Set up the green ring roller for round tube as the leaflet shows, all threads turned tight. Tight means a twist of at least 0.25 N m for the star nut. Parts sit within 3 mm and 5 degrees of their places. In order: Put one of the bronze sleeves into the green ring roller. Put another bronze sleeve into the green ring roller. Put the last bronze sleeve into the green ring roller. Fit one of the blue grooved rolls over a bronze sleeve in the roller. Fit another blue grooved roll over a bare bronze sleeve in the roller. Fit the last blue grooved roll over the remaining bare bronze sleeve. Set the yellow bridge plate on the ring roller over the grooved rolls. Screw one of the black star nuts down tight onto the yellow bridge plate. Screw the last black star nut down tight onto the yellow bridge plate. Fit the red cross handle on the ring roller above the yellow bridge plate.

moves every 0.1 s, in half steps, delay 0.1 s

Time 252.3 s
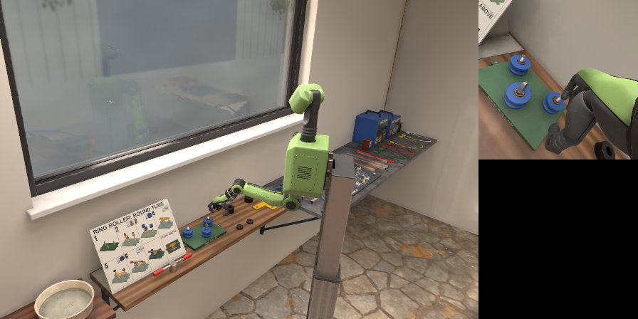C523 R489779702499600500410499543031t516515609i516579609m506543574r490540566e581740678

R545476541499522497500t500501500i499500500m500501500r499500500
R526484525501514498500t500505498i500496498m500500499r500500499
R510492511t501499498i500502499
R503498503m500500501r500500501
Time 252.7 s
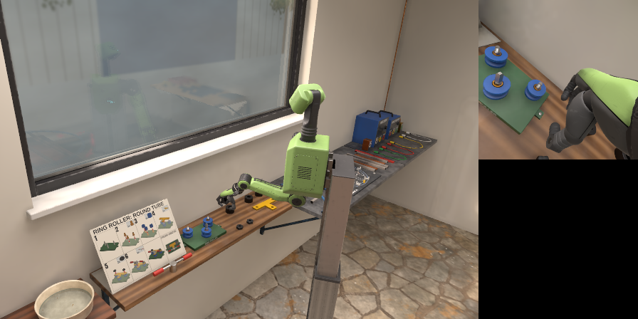C523 R497775710500600500417500555027t516517608i516576608m506544573r490540566e589738687

Rt500498499r500500501
hold
R500500500500500500500 B502500499
B512500494
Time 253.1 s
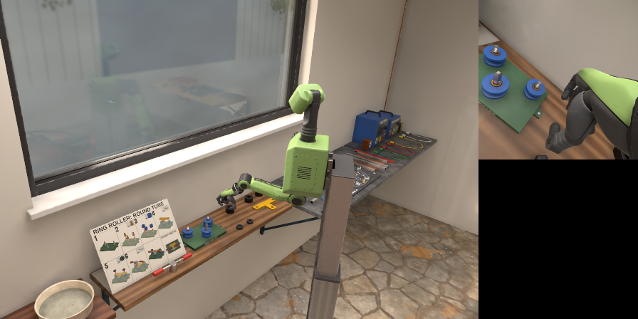C523 R497775710501600500417500555030t516516607i516578607m506544574r490540566e590738687

B527500488
B539499483
B540499482
B530500487
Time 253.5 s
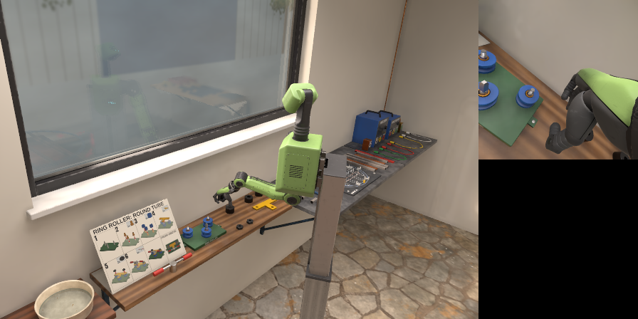C523 R488775717501600500419501559030t516516607i516578607m506544575r490540566e580738691

hold
hold
hold
hold
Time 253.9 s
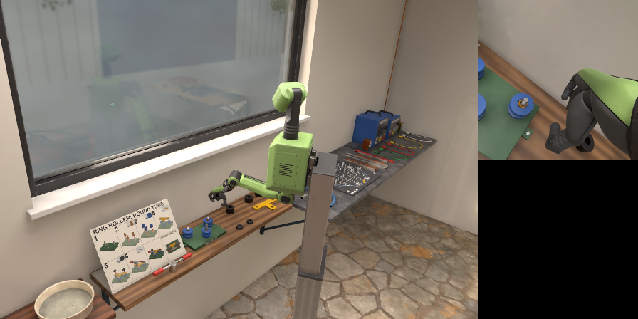C523 R485775719501600500420501559030t516516607i516578607m506544575r490540566e577738692

hold
hold
hold
hold
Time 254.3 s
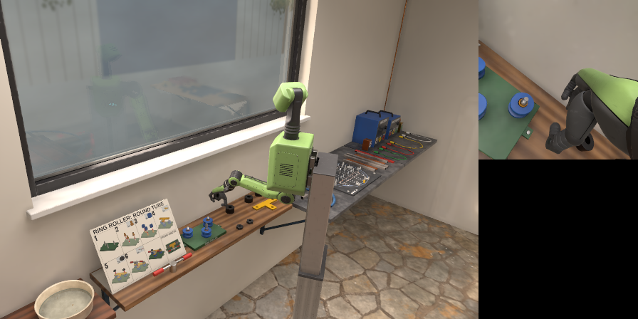C523 R485775719501600500420501559030t516516607i516578607m506544575r490540566e577738691

R513500505502500501500
R519506516504502500500
R533512535508502497500
R552516549510502496500
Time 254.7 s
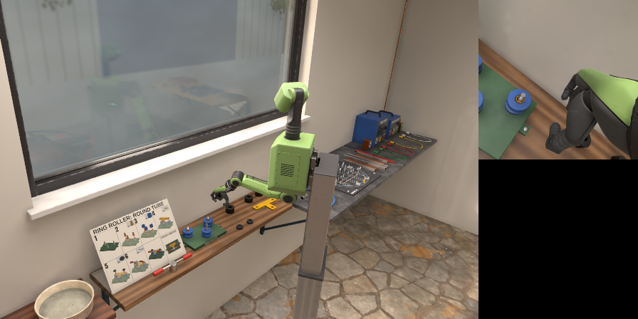C523 R489776722501600503420499560030t516516607i516578607m506544575r490540566e581737694

R569520560513502494500
R577522565516502493500
R578522570516502493500
R577522572514500491500
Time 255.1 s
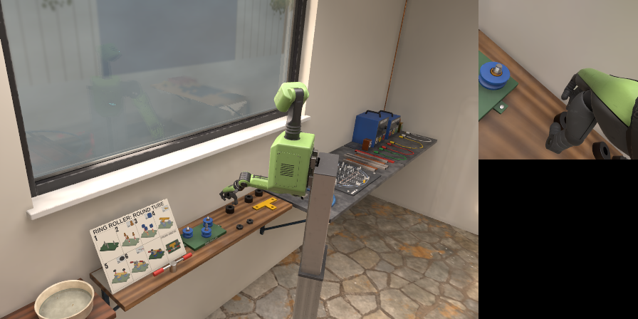C523 R502780734505599511421497561030t516516607i516578607m506544575r490540566e591732702

R577522572513500488500
R577522572513498488500
R577522572511498489500
R578522570511498489500
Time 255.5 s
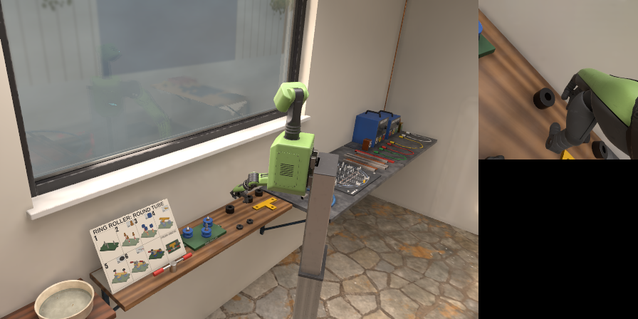C523 R518784749512597521420497560030t516516607i516578607m506544575r490540566e603722714

R577522572509500488500
R577522572509500488500
R577522572506502490500
R577522572506502490500
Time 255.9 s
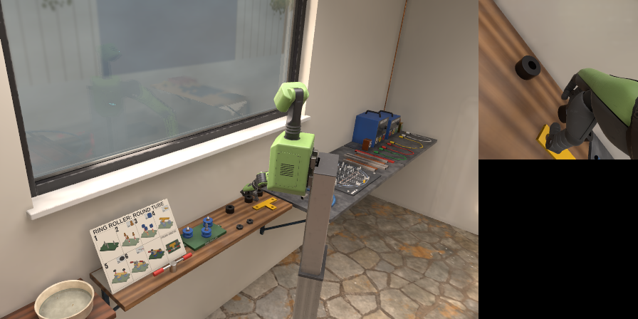C523 R535789764520594527420500559030t516516607i516578607m506544575r490540566e609711723

R576522573506504491500
R576522573505506493500
R576522573504508495500
R574522573503512497500
